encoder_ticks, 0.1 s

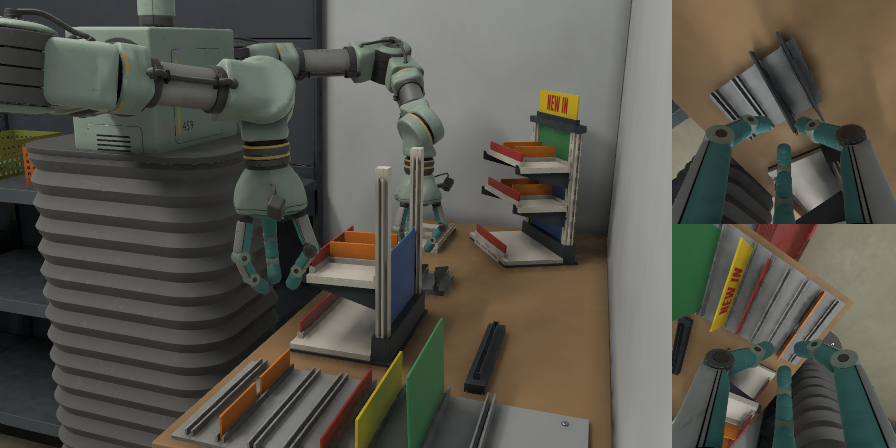R joints 104 65 -108 124 -119 95 28, 404 -315 961, 5 2 -100, -100 -2 -5, 27, tips 0 -22 146, 19 11 146, -18 11 147. L joints 97 45 -121 110 -116 75 44, 452 245 857, -1 0 -100, 100 1 -1, 33, tips 0 24 146, 21 -13 146, -21 -12 147. Torso joints 379. Base. Camera 784 -1091 1260, -34 90 -25, 93 36 0
3228,2791,814,3459,693,3128,2368,27,0,-22,146,19,11,146,-18,11,147,3147,2561,673,3301,729,2907,2548,33,0,24,146,21,-13,146,-21,-12,147,379,0,0,2048

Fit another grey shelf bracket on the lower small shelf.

3205,2806,854,3467,751,3086,2412,36,0,-26,146,23,13,146,-22,13,147,3110,2558,674,3280,718,2879,2552,25,0,20,146,17,-10,146,-17,-10,147,379,0,0,2048
